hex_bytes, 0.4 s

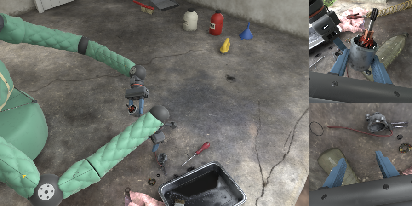R -38 972 799, -19 98 9, 43 17 -88, 63. L -112 886 926, -4 49 -87, -91 34 24, 45. Camera 1093, -1 67 75, 100 2 0

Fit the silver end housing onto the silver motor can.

98D89585A57856A7CD6D77C68246396E491B64DADF
